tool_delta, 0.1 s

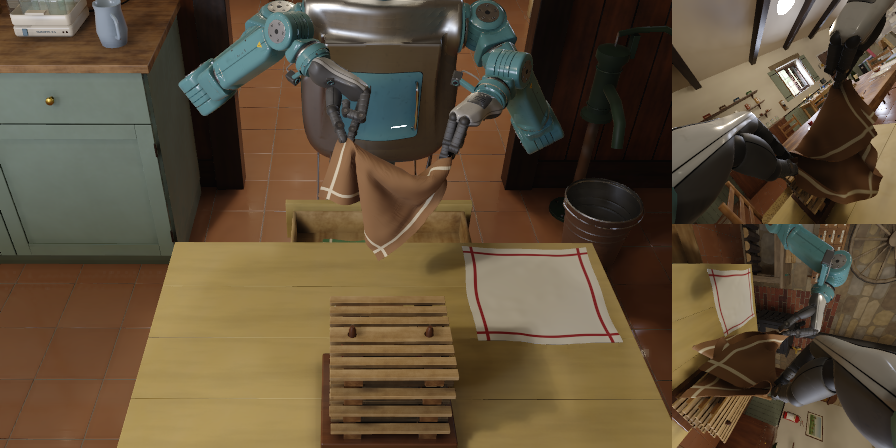R 22 625 1030, 0 60 -80, 100 -3 -3, 0, tips 14 39 125, 16 52 126, 6 45 62. L 193 669 1017, -38 83 -40, 37 54 76, 0, tips 15 -38 126, 16 -52 126, 7 -45 63. Base. Camera 1779, 0 62 78, 100 0 0

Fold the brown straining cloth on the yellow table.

R505497502500500503501t503522491i504479491m500500500 L501494487497511488500t502477491i503520491m500500500
